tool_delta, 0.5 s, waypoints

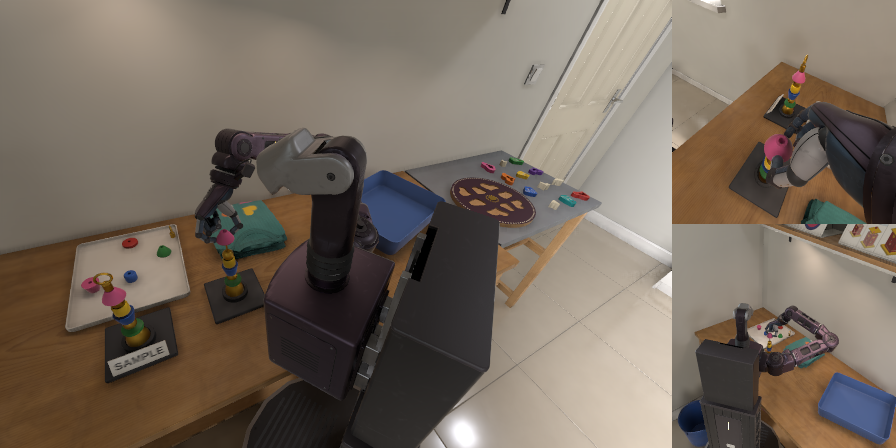R -199 460 481, 34 90 -28, -82 14 -55, 18, tips 14 17 91, 14 59 93, 6 37 56, -9 35 51, -18 34 46. Base. Camera 656, 6 63 77, 100 -10 0

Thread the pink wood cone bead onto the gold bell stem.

R498501505503500501486t500502499i501495499m500500499r500500500l501500499 B500500500
